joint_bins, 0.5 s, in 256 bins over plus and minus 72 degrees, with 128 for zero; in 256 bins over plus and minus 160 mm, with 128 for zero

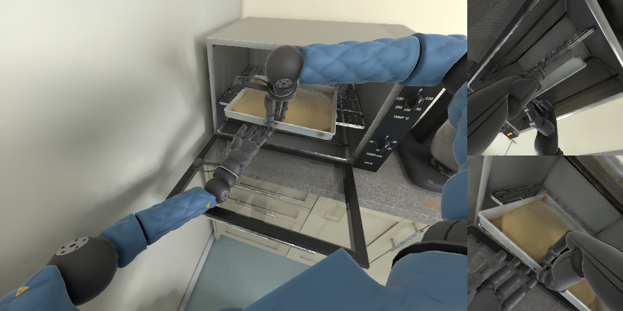R joints 118 59 -112 118 63 -91 100, 504 -349 1105, 2 -3 -100, 74 -68 3, 0, tips 17 38 123, 24 52 124, 6 50 124, -13 49 119. L joints 61 -15 -93 53 -106 -43 -14, 505 -277 1131, 20 -38 91, -41 81 42, 27, tips 57 -103 74, 33 -143 96, 6 -150 104, -22 -142 100. Torso joints 411. Camera 118 -39 1419, 65 -31 -69, -43 -90 0

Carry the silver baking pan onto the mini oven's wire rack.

125 131 122 112 109 141 116 0 128 128 128 128 128 128 128 128 128 128 128 128 128 128 128 128 129 130 128 74 128 128 128 128 128 128 128 124 124 128 126 125 129
